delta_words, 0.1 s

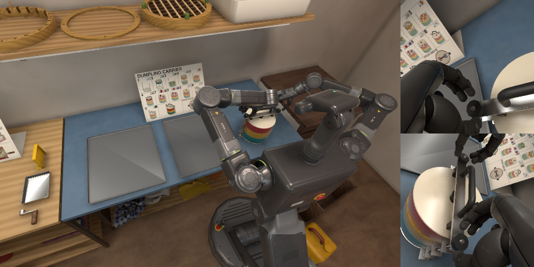R 490 784 828, -1 100 0, -100 -1 9, 31, tips 15 24 124, 24 70 125, 6 70 125, -10 40 66, -22 39 59. L 297 784 780, 1 100 0, 54 0 -84, 31, tips 15 -24 124, 24 -69 125, 7 -70 125, -10 -40 65, -22 -40 59. Base. Camera 985, 4 78 63, 100 -5 0

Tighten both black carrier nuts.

R down 2 ccw 13 close 1t500500500i500500500m500499500r500500500l500500500 L right 1 down 2 near 1 tipnear 1 ccw 24 tipleft 1 open 1t500500500i500500500m500500500r500500500l500501501
